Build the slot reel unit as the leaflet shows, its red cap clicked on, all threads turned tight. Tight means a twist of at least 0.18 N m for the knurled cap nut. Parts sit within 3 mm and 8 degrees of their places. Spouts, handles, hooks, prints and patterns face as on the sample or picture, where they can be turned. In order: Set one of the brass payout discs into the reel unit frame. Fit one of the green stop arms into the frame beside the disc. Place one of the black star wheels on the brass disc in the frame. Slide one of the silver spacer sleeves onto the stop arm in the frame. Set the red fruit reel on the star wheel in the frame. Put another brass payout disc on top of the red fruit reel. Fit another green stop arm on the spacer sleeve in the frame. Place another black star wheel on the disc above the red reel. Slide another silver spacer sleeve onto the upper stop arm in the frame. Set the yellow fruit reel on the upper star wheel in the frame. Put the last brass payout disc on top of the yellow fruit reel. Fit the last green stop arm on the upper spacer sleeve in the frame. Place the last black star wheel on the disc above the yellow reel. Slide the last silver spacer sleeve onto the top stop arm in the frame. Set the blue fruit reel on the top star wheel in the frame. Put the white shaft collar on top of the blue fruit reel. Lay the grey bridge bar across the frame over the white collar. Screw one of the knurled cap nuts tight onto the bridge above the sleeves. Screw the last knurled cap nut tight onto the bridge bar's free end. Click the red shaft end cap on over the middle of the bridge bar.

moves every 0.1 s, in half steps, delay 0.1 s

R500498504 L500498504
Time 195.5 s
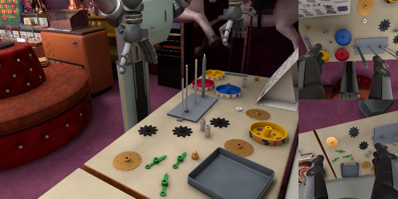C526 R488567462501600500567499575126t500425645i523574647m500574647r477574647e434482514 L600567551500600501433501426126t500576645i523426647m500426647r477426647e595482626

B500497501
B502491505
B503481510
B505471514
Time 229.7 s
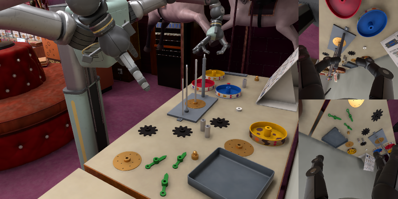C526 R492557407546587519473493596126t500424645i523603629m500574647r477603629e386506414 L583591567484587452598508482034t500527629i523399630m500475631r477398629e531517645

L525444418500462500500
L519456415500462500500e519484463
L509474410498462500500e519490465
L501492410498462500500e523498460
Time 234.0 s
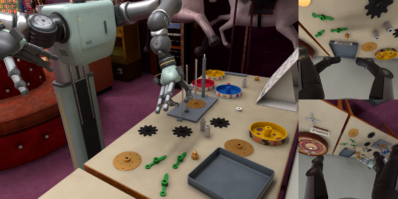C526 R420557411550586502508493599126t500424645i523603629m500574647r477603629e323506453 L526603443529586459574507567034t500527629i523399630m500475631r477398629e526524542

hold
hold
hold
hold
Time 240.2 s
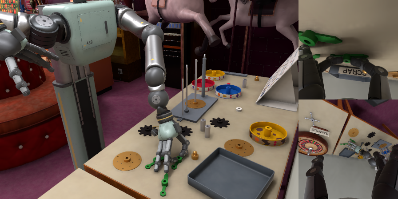C526 R420557410550587502508493599126t500424645i523603629m500574647r477603629e323506453 L520647422528586458575508566015t500514627i523404635m500481630r477412640e502554521

L503464508
L503446516t500486491i500504503m500525484r500503502
L505438535t500489493i500505503m500520488r500504502
L511434559500502500500t500490494i500503502m500518490r500503501
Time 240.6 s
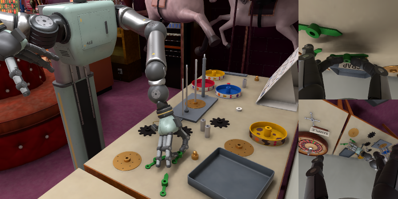C526 R420557410550587503508493599126t500424645i523603629m500574647r477603629e323506453 L521640423529586458575507566015t500514628i523411640m500482630r477418644e506549523

L514432573t500488493i500501500m500521488r500501500e572442556
L515432580t500487491i500501500m500523485r500501500e563440559
L517432584t500485490m500526483r500502500
L515432582t500484489i500503502m500527482
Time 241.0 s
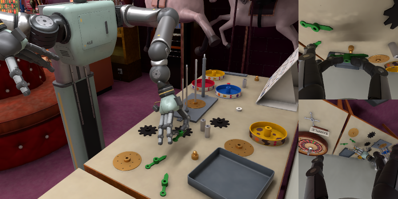C526 R421557410550587502508493599126t500424645i523603629m500574647r477603629e323506453 L524626437528586458575507566015t500514628i523414642m500482630r477421645e522537536

L517430584502502500500t500483489i500505502m500528482r500501500
L517432582i500504502
L517432582
L515434582i500503501e528452575
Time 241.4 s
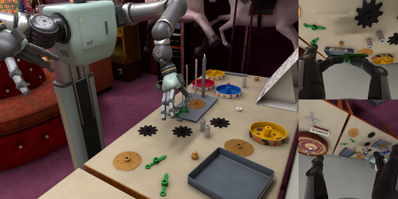C526 R420557410550587503508493599126t500424645i523603629m500574647r477603629e323506453 L527611455528586458576507565014t500514628i523419644m500482631r477423645e533526552

L515434582500502502500
L517434582
L517434582
L515432582
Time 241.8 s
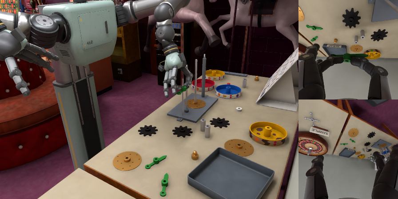C526 R420557410550587503508493599126t500424645i523603629m500574647r477603629e323506453 L531597473527586457576508564014t500514628i523422645m500482631r477423645e539517571

L515434582
L517436582502502500500e501470586
L519442586e497474590
L517450586e496486594
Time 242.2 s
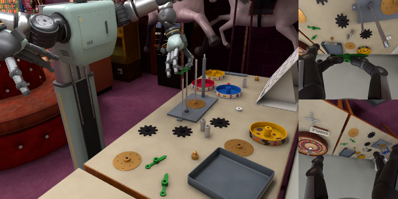C526 R420557410550587503508493599126t500424645i523603629m500574647r477603629e323506453 L535582490527586457577507564014t500514628i523422645m500482631r477423645e540511590

L516468578e495498582
L513484563e495504566
L510498545500500500500
L506510525
